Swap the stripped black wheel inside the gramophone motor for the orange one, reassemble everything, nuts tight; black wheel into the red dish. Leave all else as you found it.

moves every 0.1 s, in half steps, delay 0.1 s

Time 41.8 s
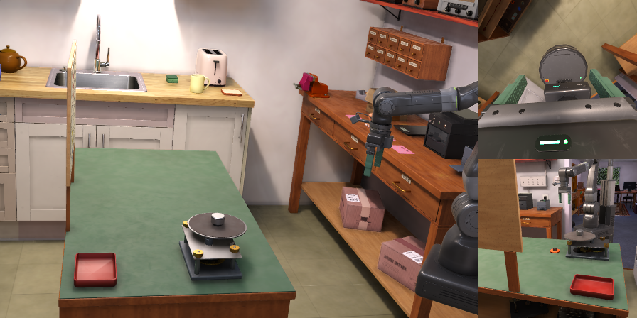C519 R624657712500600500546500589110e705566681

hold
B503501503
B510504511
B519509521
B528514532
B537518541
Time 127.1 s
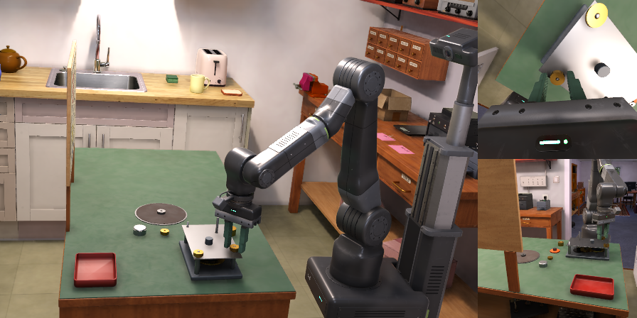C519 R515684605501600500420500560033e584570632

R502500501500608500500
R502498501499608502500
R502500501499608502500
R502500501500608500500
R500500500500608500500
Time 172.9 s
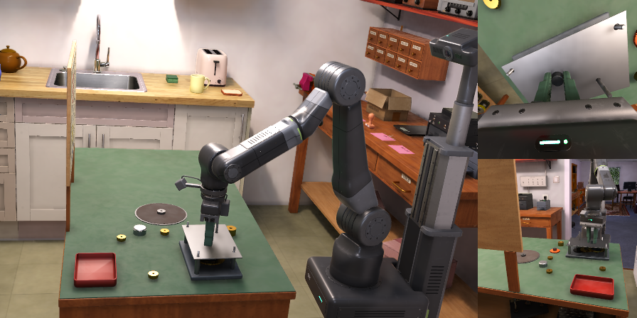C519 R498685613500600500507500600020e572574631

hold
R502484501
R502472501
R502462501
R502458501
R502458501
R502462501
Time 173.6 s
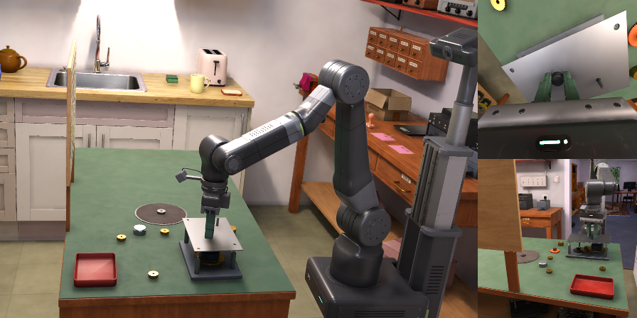C519 R498679613500600499507501600020e575572633

R503464500
R502462504
R503462521
R501464544
R499472571
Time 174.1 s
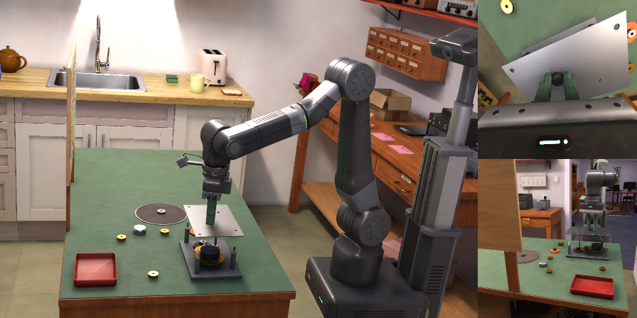C519 R498670615500600499507501600020e579571635

R498482591
R498494602
R498500605
R498504605
R498508602
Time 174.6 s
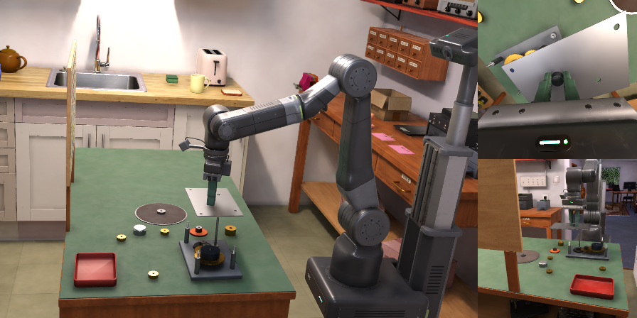C519 R497667639500600499506501600020e581570643

R498514602
R498518602
R498522602
R498524599
R498530597
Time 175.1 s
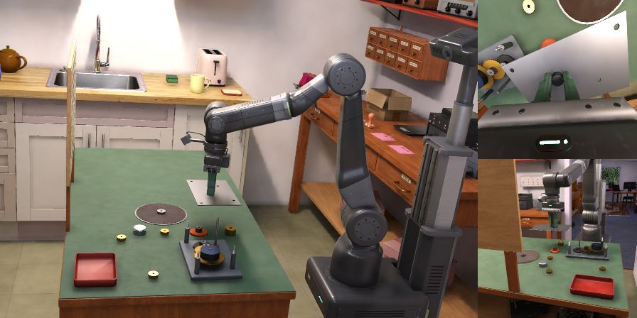C519 R496672667500600499506501600020e576571650

R499536595
R498542591
R499550587
R498562575
R500568561
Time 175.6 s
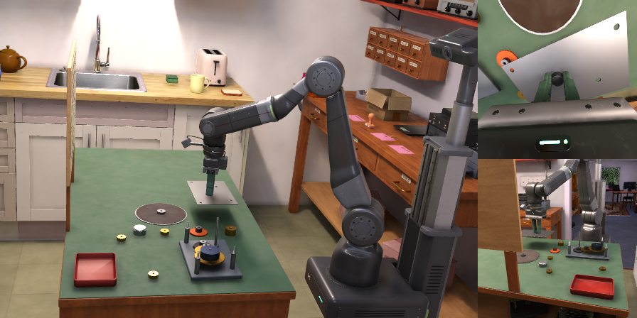C519 R495683693500600499506501600020e565575659

R500562537
R501550514
R503534503
R503522500503500500516
R501510498
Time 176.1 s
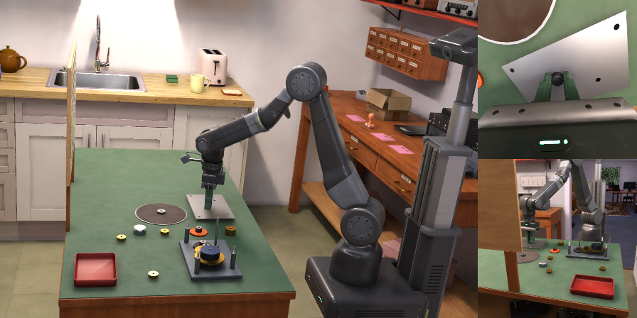C519 R494700702500600499507501600020e555581666

R500498497500500500500
hold
hold
hold
hold
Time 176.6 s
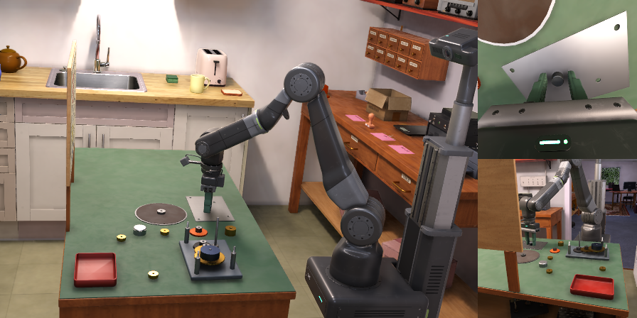C519 R494701702500600500507500600036e554582666

hold
hold
hold
R503498497
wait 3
R504478498
R504456495
R504448477500502500500
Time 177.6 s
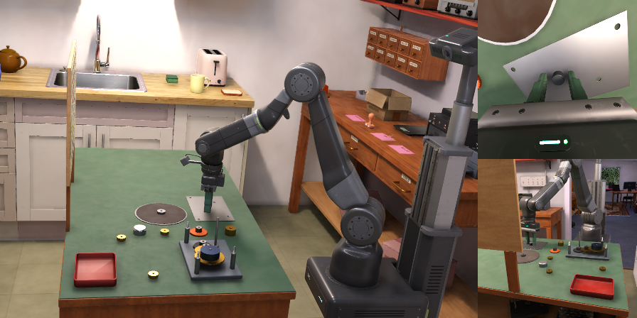C519 R494699702500600500507500600036e555581666

R503450454500504500533
R505450430500506500500
R507448410500508500500
R508450400500508500500
R508454400500508500500
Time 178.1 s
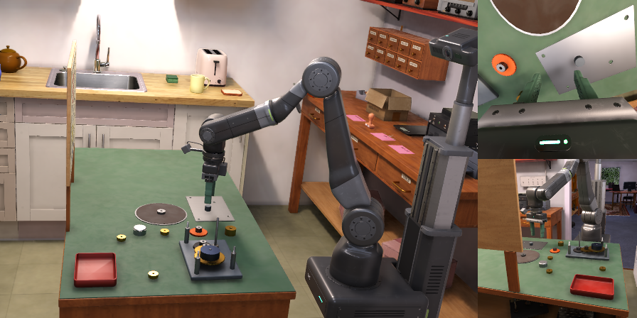C519 R495685688500600500511500599067e566575657

R506458399500510500500
R506462396498510499500
R507466395498510499500
R507468395499510502500
R507472395499508502500
